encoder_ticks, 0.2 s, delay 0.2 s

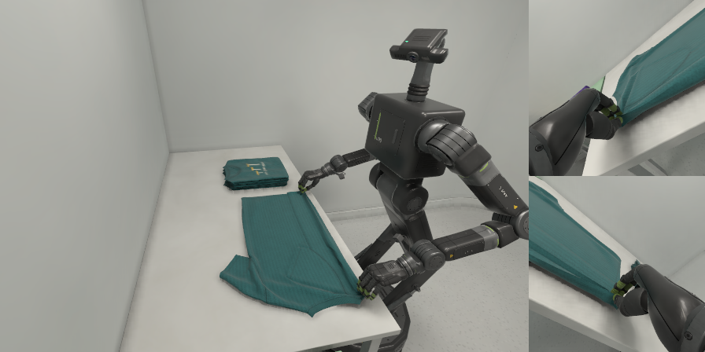R joints -45 17 4 126 -3 -20 21, 267 -275 32, 41 0 -91, 91 0 41, 0, tips 13 50 120, 20 59 126, 3 61 127, -12 52 122, -27 54 109. L joints -47 22 13 122 20 -16 5, 265 339 32, 41 1 -91, -91 0 -41, 0, tips 17 -50 120, 21 -62 127, 3 -55 124, -12 -51 122, -27 -53 109. Torso joints 391. Base. Camera 704 867 784, -17 -86 -48, -98 19 0
1532,2242,2091,3480,2008,1817,2284,0,13,50,120,20,59,126,3,61,127,-12,52,122,-27,54,109,1511,2302,2196,3436,2277,1863,2108,0,17,-50,120,21,-62,127,3,-55,124,-12,-51,122,-27,-53,109,391,0,0,2048

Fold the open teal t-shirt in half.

1537,2241,2089,3476,2008,1815,2283,0,20,76,103,20,35,115,5,45,119,-12,51,122,-27,54,109,1516,2304,2194,3431,2278,1863,2108,0,20,-77,103,20,-35,115,4,-46,120,-12,-51,122,-27,-53,109,391,0,0,2048
